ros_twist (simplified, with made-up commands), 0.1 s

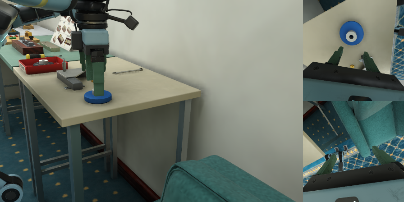R 394 -392 186, 0 0 -100, 0 -100 0, 110. L 449 12 119, 4 17 -98, -95 31 1, 62. Base. Camera 304 -1033 380, 31 88 -35, 95 -32 3

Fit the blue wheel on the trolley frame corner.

right_twist: {linear: {x: 0.000, y: 0.000, z: 0.000}, angular: {x: 0.00, y: 0.00, z: 0.00}}
right_gripper: {position: 0.110}
left_twist: {linear: {x: 0.016, y: -0.053, z: -0.138}, angular: {x: 0.01, y: 0.00, z: -0.07}}
left_gripper: {position: 0.062}
cmd_vel: {linear: {x: 0.000, y: 0.000}, angular: {z: 0.00}}
